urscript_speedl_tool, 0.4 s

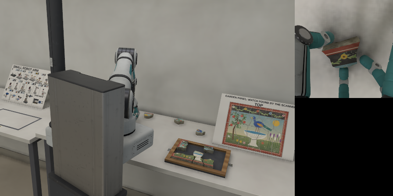R -80 724 1637, 0 100 0, 96 0 28, 58, tips 0 -37 146, 111 -36 131, 22 30 147, -22 30 147, -113 -37 129. Base. Camera 746, 2 33 94, 100 -5 0

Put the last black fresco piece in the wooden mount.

speedl(in_tool([0.000, 0.000, 0.000, 0.00, 0.00, 0.00]), a=5)
rq_move(178)
set_thumb([0.000, 0.010, 0.000])
set_index([-0.004, 0.000, 0.002])
set_middle([-0.008, -0.010, 0.000])
set_ring([0.010, -0.013, 0.000])
set_little([0.000, 0.000, 0.000])
set_base([0.000, 0.000, 0.000])
